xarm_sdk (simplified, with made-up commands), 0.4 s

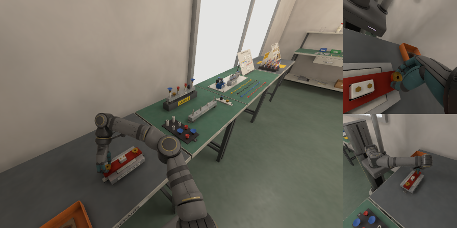R 478 160 71, 0 0 -100, -77 63 0, 22, tips 12 21 104, 18 56 105, 3 55 106. Base. Camera 15 112 625, 69 -44 -58, -54 -84 0
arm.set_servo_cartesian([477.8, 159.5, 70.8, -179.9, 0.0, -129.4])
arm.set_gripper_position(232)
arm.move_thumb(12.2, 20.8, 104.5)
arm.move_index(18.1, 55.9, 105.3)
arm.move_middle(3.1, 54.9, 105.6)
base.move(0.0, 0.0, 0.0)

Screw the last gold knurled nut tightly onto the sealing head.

arm.set_servo_cartesian([477.0, 158.9, 69.9, -179.8, 0.0, -167.7])
arm.set_gripper_position(71)
arm.move_thumb(14.3, 34.9, 101.4)
arm.move_index(17.1, 47.9, 103.3)
arm.move_middle(4.1, 49.9, 103.6)
base.move(-0.1, 0.0, 0.0)
